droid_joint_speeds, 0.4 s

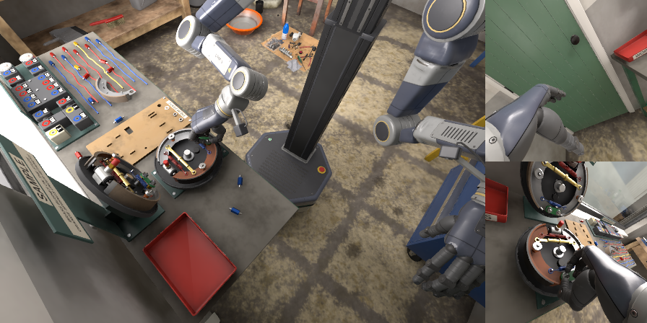R joints 38 47 -93 104 10 -110 104, 445 -164 57, 2 -2 -100, 67 -74 3, 4, tips 18 33 106, 19 60 108, 6 44 71, -10 41 63, -21 39 57. L joints 58 17 -12 113 39 -86 -32, 442 405 164, 29 0 -96, -96 0 -29, 96, tips 15 12 123, 21 -106 124, 4 -106 125, -13 -107 122, -28 -104 102. Torso joints 603. Base. Camera 700 138 640, -40 -27 -88, -59 81 2

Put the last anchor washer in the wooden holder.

[-0.01, 0.02, 0.04, 0.04, 0.02, -0.05, -0.02, 1.00, 0.000, 0.000, 0.000, 0.000, 0.000, 0.000, 0.000, 0.000, -0.007, 0.000, 0.000, -0.007, -0.001, 0.000, -0.006, 0.00, 0.00, 0.00, 0.00, 0.00, 0.00, 0.00, 0.00, 0.000, 0.000, 0.000, 0.000, 0.000, 0.000, 0.000, 0.000, 0.000, 0.000, 0.000, 0.000, 0.000, 0.000, 0.000, 0.000, 0.000, 0.000, 0.000]
